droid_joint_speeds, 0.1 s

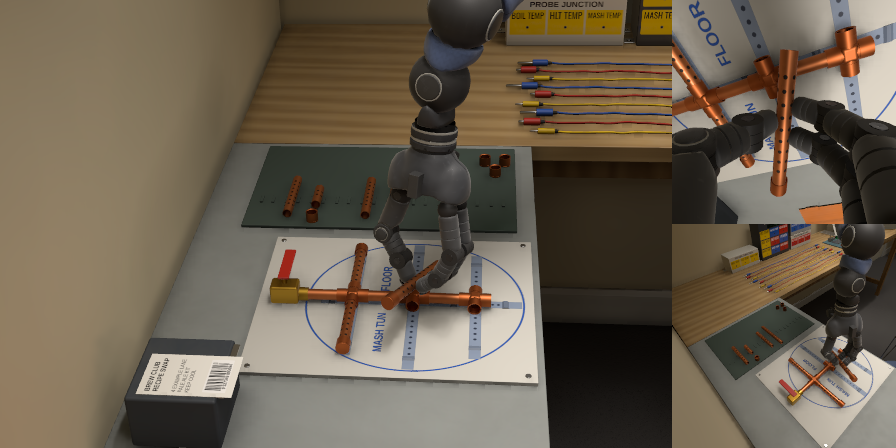R joints 117 20 -115 116 -54 14 2, 644 68 75, 0 20 -98, -100 -8 -2, 9, tips 0 -16 176, 15 15 177, -15 15 177. Torso joints 552. Base. Camera -18 1129 913, 51 -68 -52, -82 -58 -5

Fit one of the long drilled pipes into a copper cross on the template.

[-0.02, -0.54, 0.03, -0.23, -0.28, 0.14, -0.92, 1.00, 0.000, 0.000, 0.000, 0.000, 0.000, 0.000, 0.000, 0.000, 0.000, 0.004, 0.000, 0.000, 0.00]
